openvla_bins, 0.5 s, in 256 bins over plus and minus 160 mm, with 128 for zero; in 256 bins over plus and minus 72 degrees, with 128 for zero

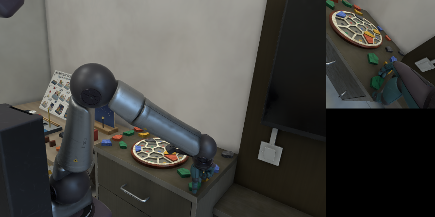R 117 272 868, -7 94 32, 27 -29 92, 50, tips 15 14 124, 23 79 125, 7 79 125, -10 40 66, -21 39 60. Base. Camera 548, 6 -94 -32

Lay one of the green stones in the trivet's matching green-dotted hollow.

128 128 128 128 128 128 108 128 132 128 128 125 128 128 125 128 128 128 128 128 128 128 128 128 128
